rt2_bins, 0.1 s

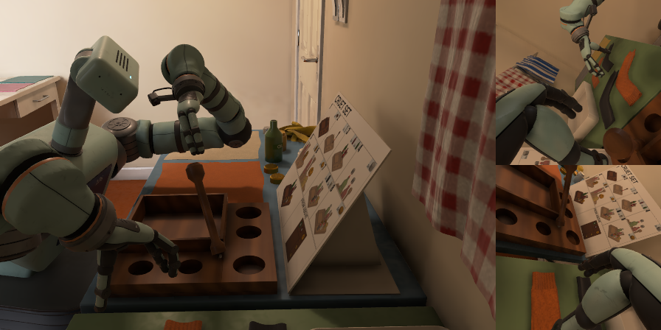R 454 -360 140, 0 0 -100, 57 82 0, 81, tips 13 -10 103, 18 89 104, 3 90 105. L 457 -55 218, 27 -28 -92, -22 91 -34, 60, tips 13 -3 105, 18 -75 106, 4 -75 105. Base. Camera 671 -783 482, -15 92 -37, 99 15 -2

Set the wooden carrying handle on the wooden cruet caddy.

0 128 128 128 128 128 128 0 128 128 128 128 128 128 128 128 128 125 132 126 124 121 119 64 128 128 128 128 128 128 128 128 128 128 128 128
